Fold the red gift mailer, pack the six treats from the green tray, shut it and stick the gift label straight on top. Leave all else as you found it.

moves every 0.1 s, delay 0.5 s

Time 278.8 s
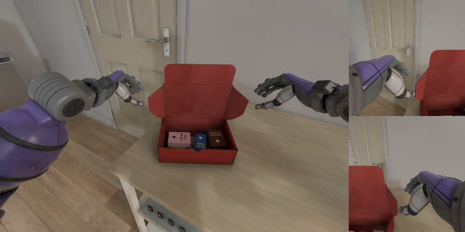C537 R565558350449572546528463589045t515517624i521576626m504577625r487577621e617550242 L472558354555572542520537409045t515483625i521423626m504423625r487423621e405578270

R496503513504493491500 L505503512505507508500
R488504524503498494500e489502523 L514504522504501505500
R489504520 L513504519502499502500
R496501509501501499500 L506501508
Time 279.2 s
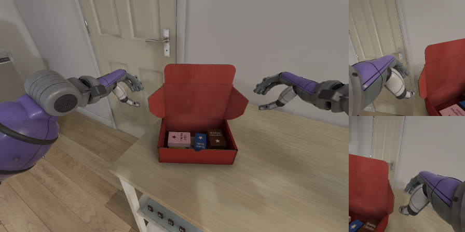C537 R567559352455578543501452588045t515517624i521576626m504577625r487577621e617548242 L470559356549578539493548412045t515483625i521423626m504423625r487423621e400573270

hold
hold
hold
hold
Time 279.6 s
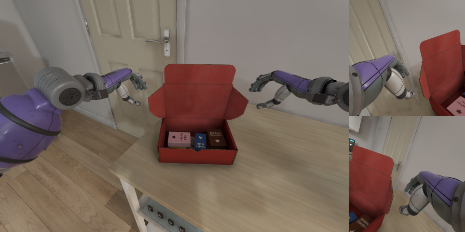C537 R565561358460581544486448584045t515517624i521576626m504577625r487577621e615548248 L472560362543581540478552418045t515483625i521423626m504423625r487423621e402571274

R495502501501505498500 L505502502501495503500
R490503503501510495500 L510503503502490505500
R489504505501511494500 L513503504503488505500
R489503505502511495500 L513503503502488505500
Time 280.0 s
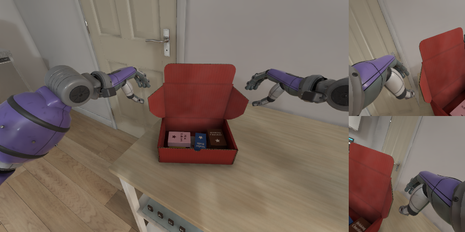C537 R564561360461581545486447584045t515517624i521576626m504577625r487577621e614548250 L474560364543581541479553418045t515483625i521423626m504423625r487423621e403571275

R487502499502507497500 L515502497
R485501493 L515501491501498501500
R485501492499498501500 L515502490500502499500
R485502494498494503500 L514502492498506497500
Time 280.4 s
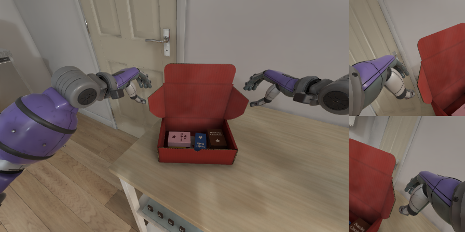C537 R562561361468582548490447584045t515517624i521576626m504577625r487577621e613549251 L475561365537582545482553417045t515483625i521423626m504423625r487423621e407573277

R488500497497491505500 L511500496496509495500
R493498499496489507500 L507498499496511494500
R496496501497488508500 L505496501496512493500
R496496501497488508500t502501500 L505496501496512492500e491491500
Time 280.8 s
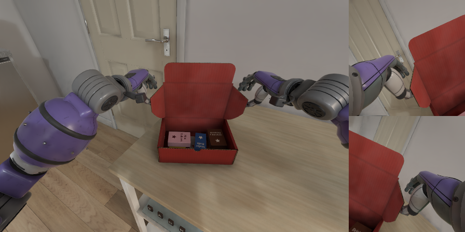C537 R557562360477582552496445584045t515517624i521576626m504577625r487577621e610553253 L481562364528582550489555417045t515483625i521423626m504423625r487423621e414576280

R496498502496489508500 L505498501495512492500
R495499503495489508500t503501500 L505500502494511492500t503499500
R494501503494488508500 L505500503494511492500t503498500
R494501503494488508500 L505500503494511492500t504498499
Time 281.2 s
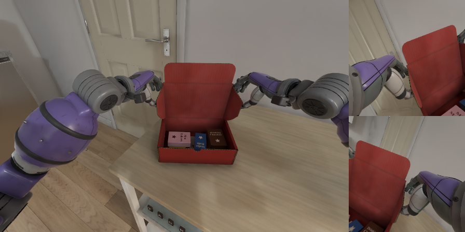C537 R552562358465582545490449585045t514517624i521576626m504577625r487577621e611551254 L486562361539582542482552416045t514484625i521423626m504423625r487423621e414576280

R494501503494489508500t503501501 L505500503494510493500t504497499
R495500503495491507500 L505500503494509494500
R495500503495492506500t504502500 L505500503494508494500t504497500
R495501503495493506500 L505500502494507495500t504497500
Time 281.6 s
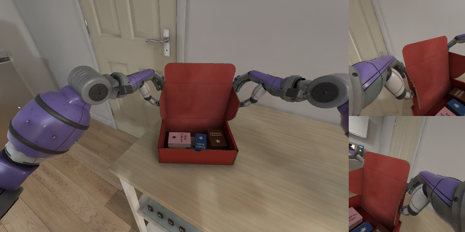C537 R549562359449579533481452586045t514516624i521576626m504577625r487577621e610549256 L489562361554579528473548416046t513484625i521423626m504423625r487423621e411572280

R497500502496496504500t504503500 L503500501496505497500
hold
R499499500500500500500t503503500 Lt504497501
hold
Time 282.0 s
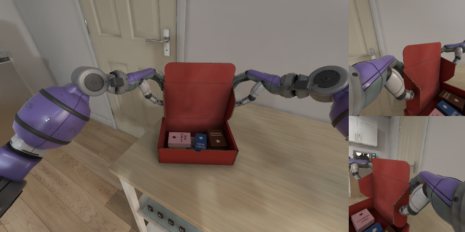C537 R547562360436575517472457585046t514516625i521577626m504577625r487577621e604552262 L491562362565575512465544417046t514484624i521423626m504423625r487423621e413571283

Lt503497501
Lt503497500
R500500499t503503499
R499502494i501500499e506498494 L501503494
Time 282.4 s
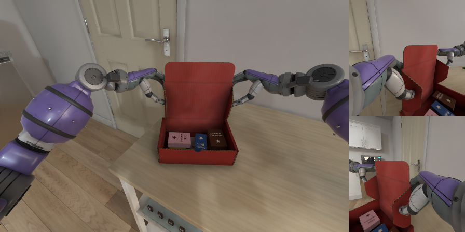C537 R546562360431572508468459586046t515516625i521577626m504577625r487577621e601553266 L493562362569572502460541418046t515484624i521423626m504423625r487423621e415570284

R499505488 L501506487t502497500
R499509483t502503500 L501509483
R499513481 L500513481t501499500
R499513484 L500514484
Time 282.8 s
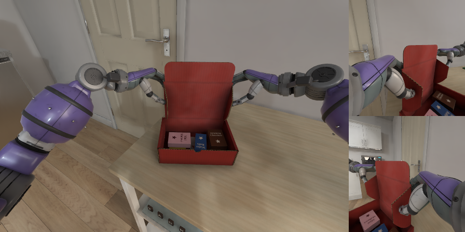C537 R545562360431572508468459585045t515516625i521577626m504577625r487577621e600553266 L493561362569572502460541418045t516483625i521423626m504423625r487423621e415570285

R499512488501500501500i499500500 L499512488501499499500t501500499
R499511490502500501500t501500501i499500501 L499511490502500499500t501501499
R499510492502500501500t501499501 L500510491502500499500
R499507495 L501507495t500501500
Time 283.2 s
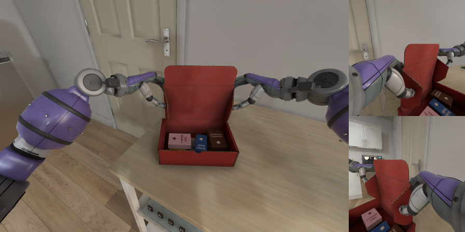C537 R545563357431572508468459585044t516517624i522577625m504577625r487577621e604554262 L493563359569572502460541418043t516481625i521423626m504423625r487423621e413572281

R500503498501500500500t501499500 L500503498t500501501
hold
Rt500499500 Lt500501501
Rt500499500
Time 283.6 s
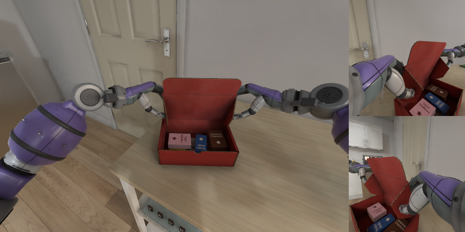C537 R545569350431571510468457585043t516519624i521577625m504577625r487577621e607557256 L493569352570571504461542418043t516481624i521423626m504423625r487423621e409576276

R500503497 L501503498501500499500
R500507493502500501500t500499500 L500508494503500499500
R501510491503500501500 L500511490503500499500
R501511490503500501500 L500511490503500498500t500499499
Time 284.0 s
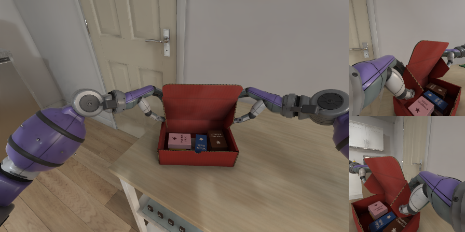C537 R545571349430571511468456584044t516518625i521577626m504577625r487577621e608559254 L492570351570571505462543419045t516483624i521423626m504423625r487423621e408577274

R503513491504499502500i500498499 L498513491504500498500
R506516492506498503500 L494516492505501498500
R508517493506498503500 L491516493505502497500i500502499
R508516494505498502500t502500499i500497500 L491515495505502497500m500501500
